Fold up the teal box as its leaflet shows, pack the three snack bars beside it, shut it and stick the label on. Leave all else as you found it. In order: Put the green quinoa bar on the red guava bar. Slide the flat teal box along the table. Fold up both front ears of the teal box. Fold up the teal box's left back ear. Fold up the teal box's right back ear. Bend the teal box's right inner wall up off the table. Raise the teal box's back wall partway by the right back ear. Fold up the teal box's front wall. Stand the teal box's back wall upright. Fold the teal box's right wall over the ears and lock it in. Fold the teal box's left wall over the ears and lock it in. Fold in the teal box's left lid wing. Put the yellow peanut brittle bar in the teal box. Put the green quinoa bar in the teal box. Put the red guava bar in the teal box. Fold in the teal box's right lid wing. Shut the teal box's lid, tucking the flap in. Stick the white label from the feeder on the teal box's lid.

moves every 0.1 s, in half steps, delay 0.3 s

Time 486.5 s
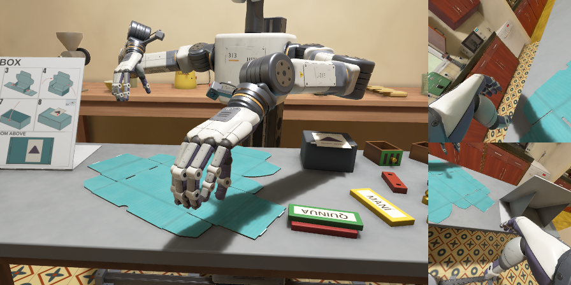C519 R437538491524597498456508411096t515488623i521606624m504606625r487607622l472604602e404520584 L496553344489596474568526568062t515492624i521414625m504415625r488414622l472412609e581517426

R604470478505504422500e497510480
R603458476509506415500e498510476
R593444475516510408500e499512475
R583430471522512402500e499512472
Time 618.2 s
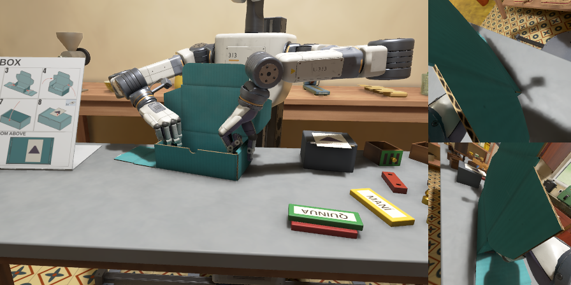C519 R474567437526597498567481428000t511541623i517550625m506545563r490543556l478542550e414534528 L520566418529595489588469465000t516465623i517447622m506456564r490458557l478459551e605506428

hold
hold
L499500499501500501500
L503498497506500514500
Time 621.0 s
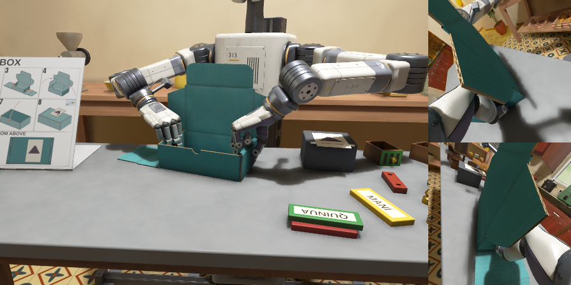C519 R475567437526597499566481428000t512541623i517551626m506545563r490543556l478542550e414534528 L521565417496600500592504462013t516469624i515433625m506450566r490457556l478458551e620515433

Rt514526487i505474487 L499512499t502478492i501504499m500501500
L499502499t500499500i500499500m500500501
L499494499t500501500i500499500
L499486499
L503486500504500507500
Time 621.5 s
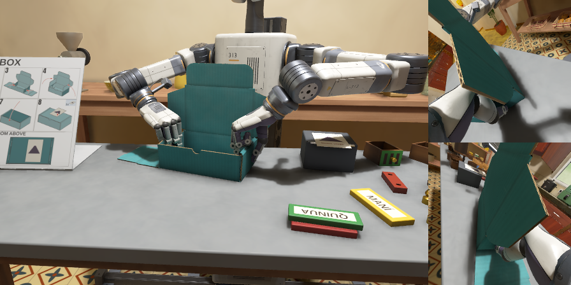C519 R475567437526597499566481428000t511541623i517551625m506545563r490543556l478542550e414534528 L521565417496600501592504462013t516470624i515435625m506449567r490457556l478458551e620515433

L506488497504500510500t499497500m500507506r500503510l501503509e511496505
L510494496506500514500t500490498i501507498r500503509l501502508
L508496494506500514500t501481495i502514496m500505503r500501505l501501504
L507500496504500510500t502473492i503519494m500500498r500499498l501499498
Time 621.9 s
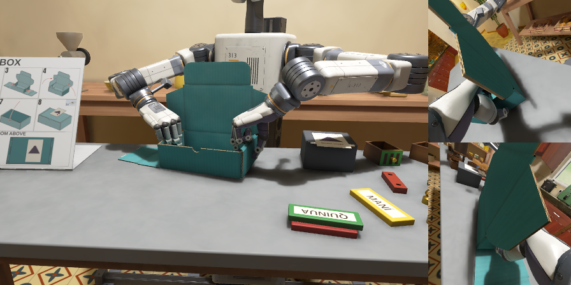C519 R475567437526596499566481428000t512541623i517551625m506545563r490543556l478542550e414534528 L521562417492600503592508462018t516474624i515433625m506449567r490457556l478459551e620515434

Li502514496m500500497
Lt501477493i501509497m500500497r500499497l501500498
Lt501481495i500503499m500500497r500499497l500500498
Lt501484496i500499500l500500498
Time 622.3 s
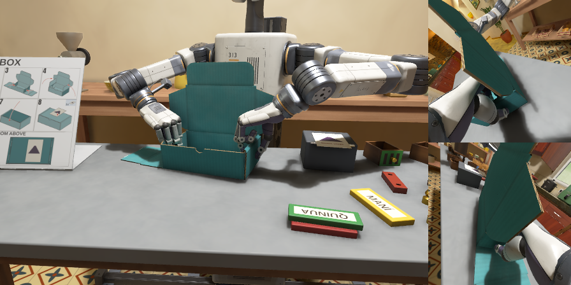C519 R475567437527596499566481428000t513541623i517551626m506545563r490543556l478542550e414534528 L522562417485599506591516462013t516475625i516440624m506453572r490459561l479460556e624515436

Lt501485496m500500497r500499497l500500498
L501500499m500500497l500499498
L503502500r500499498l500499498
L506504500i500503499
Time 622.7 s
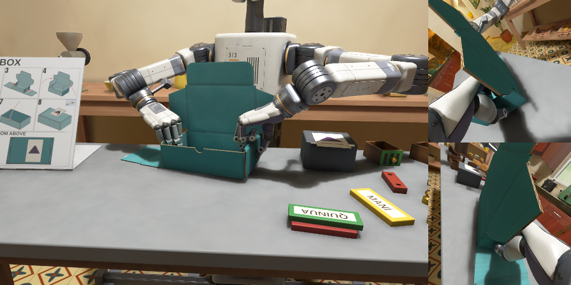C519 R475567437527596499566481428000t513541623i517551626m506545563r490543556l478542550e414534528 L522561417485599506591516463014t516474625i516439624m506451571r490458558l479460554e624515436

Rt511526487 L507502498503498503500m500501498l500499499
L507502498
L506502497
L504502498
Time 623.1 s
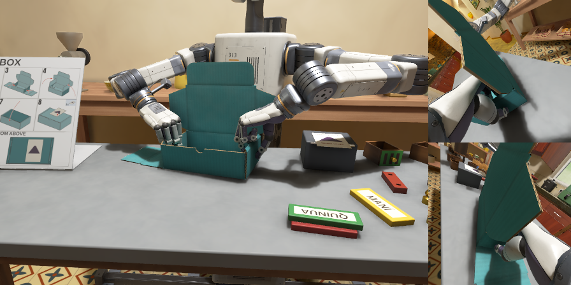C519 R475567437527596499566481428000t513541623i517551626m506545563r490543556l478542550e414534528 L523562417485599506591516463015t516474625i516437624m506450570r490457556l478459552e624515436

L504502498
L506502500
L507502498500498500500
hold
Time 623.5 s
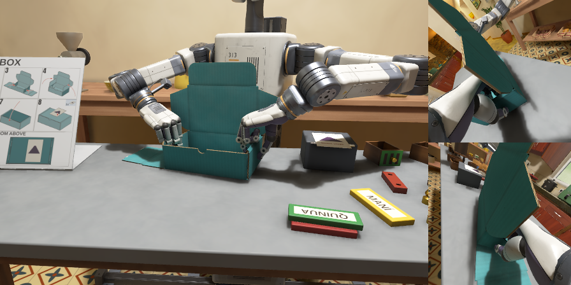C519 R475567437527596500566481428000t513541623i517551626m506545563r490543556l478542550e414534528 L524562417485599507591517463015t516473625i515437624m506450570r490457556l478458551e625516436

Lt502485496
Rt509526488
hold
hold
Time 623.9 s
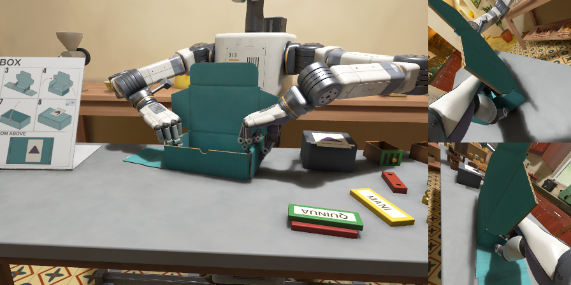C519 R475567437527596500566481428000t513541623i517552626m506545563r490543556l478542550e414534528 L525562417485599506592516464014t516473624i515437624m506450570r490457556l478458551e626516437

L491500492501506501500
L483502486501510501500
L476504485501512501500
L476504485501512501500
L477502486501514501500
L474502486501514501500i500502500
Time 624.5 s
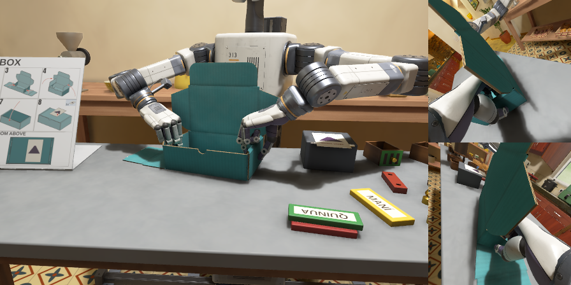C519 R475567437527596500566481428000t513541623i517551626m506545563r490543556l478542550e414534528 L523563415485599507590516460014t516473624i516438624m506450570r490457556l478458551e622516435

L473504485501514501500
L474504486501512501500
L483502492501508501500
Rt510525488i505473486r500500499
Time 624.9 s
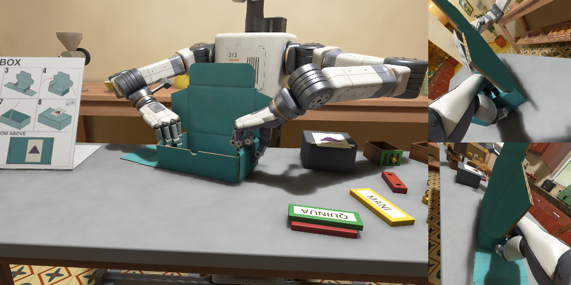C519 R475566437527596498566481427000t512541623i517551626m506545563r490543556l478542550e414534529 L520563413486599508586516452014t516473624i516438624m506450570r490457556l478458551e617517432

L494500500
hold
hold
hold
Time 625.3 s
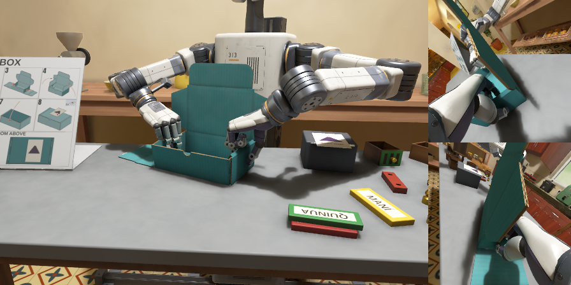C519 R475566437526596498566480427000t511542623i517551626m506545563r490544556l478541549e414533529 L517563411487599509583516447014t517473624i515438624m506450570r490457556l478458551e612518431

L497500500497498497500t501490498i500501500
L499500501496494493500t500497500m500500499
L501500501496494490500t500501500i500499500m500500499e501480499
L503498503496494490500t500503500i500497500m500500501
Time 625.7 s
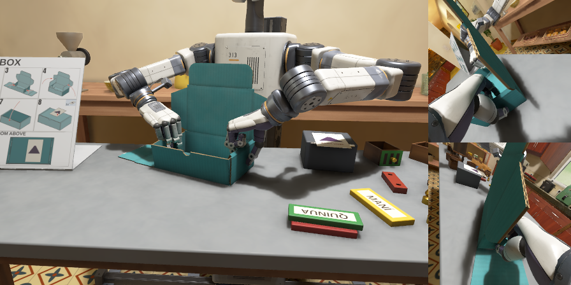C519 R475566437526596498566480427000t511542622i517551626m506545563r489544556l478541549e414534529 L517563411487599509583516447014t517473624i515438624m506450570r490457556l478458551e612518431

L503494500498496496500i500497500m500500501
L503492497501496501500
L504492496504498507500
L504492496506500511500
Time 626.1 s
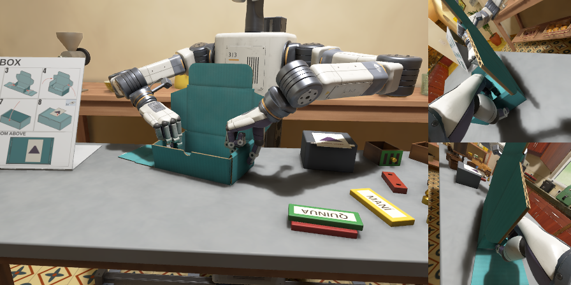C519 R475566437526596498566480427000t511542623i517551626m506545563r490544556l478541549e414533529 L517563412493600505586509450018t517476625i516436625m506450570r490457556l478458551e612515431

L504494496509500517500
L504498493512500520500
L506500494513500524500
L506502494513500524500i500503499
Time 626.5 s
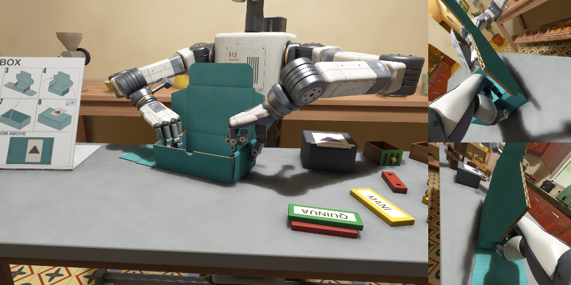C519 R475566437526596498566480428000t511542622i517552626m506545563r490544556l478542549e414533529 L518561412488599507586514451020t517477625i515433625m506450570r490457556l478458551e614516431

L504502496507500515500
L500502497503500506500t500499499i500504498
Li500505499
Lt500498499i500505499
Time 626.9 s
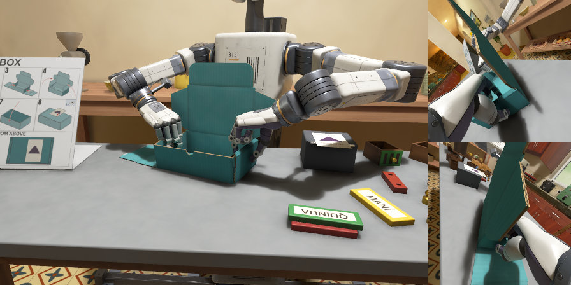C519 R475566437526596498566480428000t511542623i517552626m506545563r490544556l478542550e414533529 L518561411473595515583531453021t517478625i515432625m506450570r490457556l478458551e617520433

Lt498494499i500501500m500506504r500503510l501503508
Lt499486497i501508498m500506503r500502508l501502507
L503502497t501477494i503517495m500503501r500501504l501501503
L504502498501498501500t502470491i504524492m500500497r500500497l501499498
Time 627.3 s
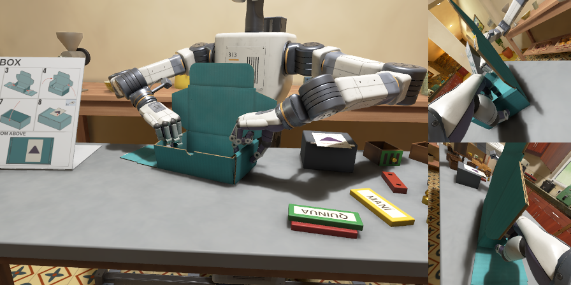C519 R475566437526596498566480428000t511542623i517552626m506545563r490544556l478542550e414533529 L518561411471594516582534453022t517479624i515434625m506450570r490457556l478458551e618521433

L506502500i504521492r500500497
L504502498t502469490i503518493m500500497r500500497l501499498
L504502498500498500500t502469489m500500497r500499497l500500498
L504504498m500500497l500500498
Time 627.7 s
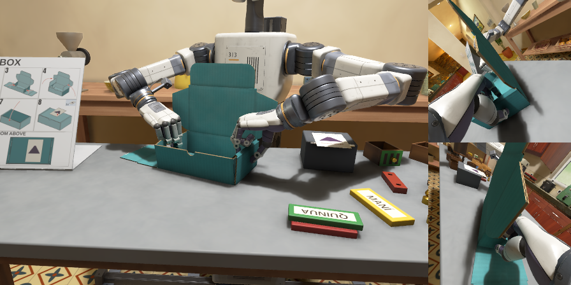C519 R475566437526596498566480428000t512542623i517552626m506545563r490544556l478542550e414533529 L519561411471594516582533454014t516476624i516440624m506453572r490459562l479460556e618521434

L503506500t501476492i500510496r500499497l500500498
L499512499t500486496i500505498m500501499l500499498
L499518499t499492498i499501500
Rt509524489i505472486 L497518500t499497499i499497501r499499499l500499499
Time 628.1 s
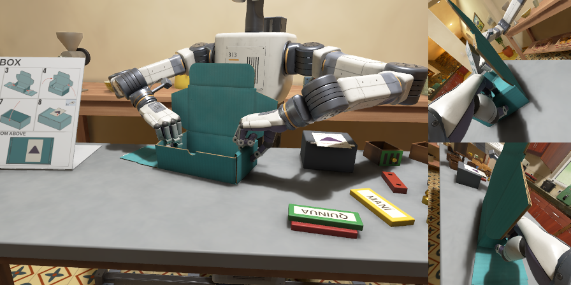C519 R475566437526596498566480428000t511542623i517552626m506545563r490544556l478542550e414533529 L520561411471595515583533454003t518467623i518446622m506451568r490459558l479460553e620521434

L497514500503500500500t500499500i499495501m500502499l500499499
Lt500501500i499494501
Lt500502501i499495501m500503500r500500501l501500501
Li500498500m500504501r500501503l501501502
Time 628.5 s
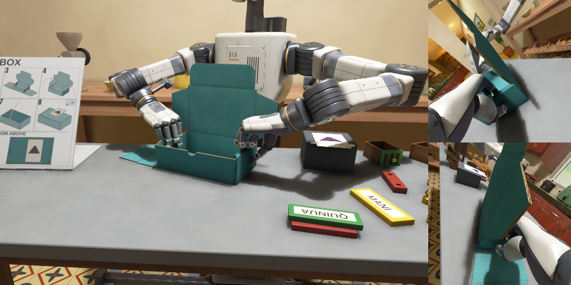C519 R475566437526596498566481428000t511542623i517552626m506545563r490544556l478542550e414533529 L520563411470594515583533455004t517467623i517444623m506451567r490458556l478459551e620522434

Lt500498500i500503499l501501503
Lt500494498i501507498m500502500r500500501l500500501
Lt500490497i501510497m500501498r500499499l500500499
Lt501483494i502516494r500499498
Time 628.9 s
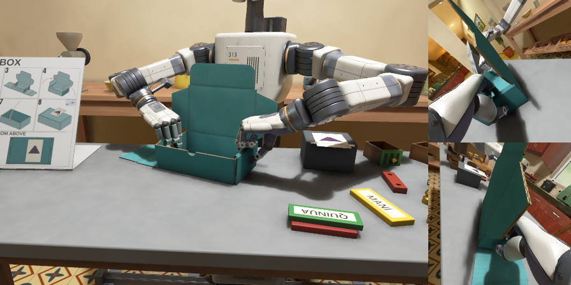C519 R475566437526596498566481428000t511542623i517552626m506545563r490544556l478542550e414533528 L520563411470594516583534455009t517470624i516437625m506453566r490458557l479459552e620522434

L500516497t501482494r500499498l500500498
L501514499t501481493i502513495m500501499l500499499
L501514499t501481494i501509497m500501499
Lr500500499
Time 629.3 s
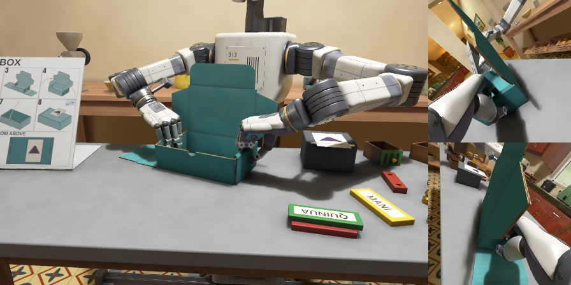C519 R475566437526597498566481428000t511542623i517552626m506545563r490544556l478542550e414533528 L520563411470594516583534455002t517467623i517445622m506454564r490458557l478459552e620522434

L501514499i502510496
L501514499i502511495m500501499
Lt502483494
L501514499
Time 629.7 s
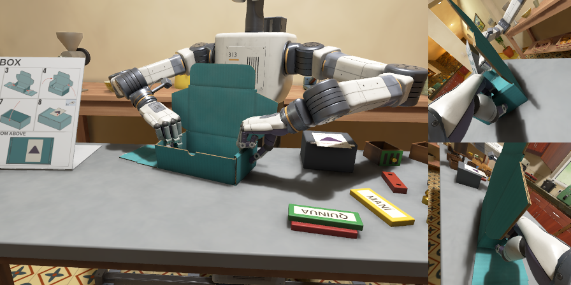C519 R475566437526597498566481427000t511542623i517552626m506545563r490544556l478542550e414533528 L521563411470594516583534455001t517465623i517445623m506454564r490457556l478458551e620522434

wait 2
L500516497500500497500t502485495i502510496
L500518497497500492500t501487496i501508497
L499520499497500489500t501489496i501507497
L499522499497500489500t501490497i501506498
L499524499497500489500t501491497i501505498
L499526499497500489500t501492497e491492495
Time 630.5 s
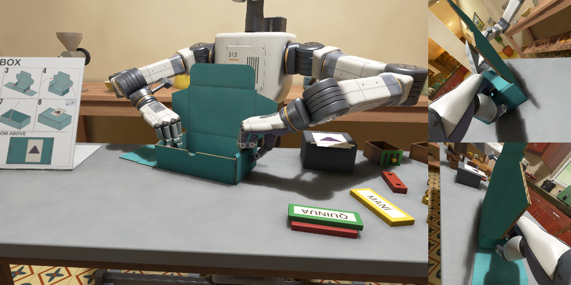C519 R475566437526597498566481427000t511542623i517552626m506545563r490544556l478542550e414533528 L521563411472595514583531454001t517465623i517445623m506453563r490457556l478458551e620522434

L499528499497500489500t501493498
L499530499497500489500t499492498
Li501504499
L501530499501500493500t499493498
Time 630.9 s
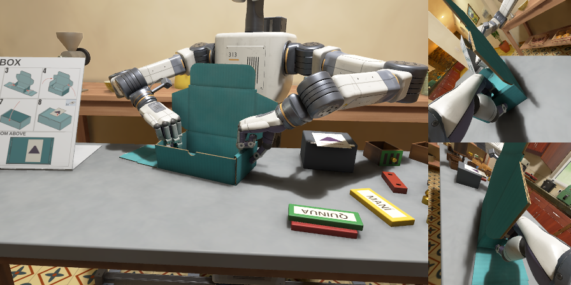C519 R475566437526596498566481427000t511542623i517552626m506545563r490544556l478542550e414533528 L521563411478597510585524453001t518465623i517444623m506454562r490457556l478458551e618519433

hold
Lt499493498
hold
R501516501504500498500t509527487i507467482 L497528497503504497500t500485495i502512495m500501502
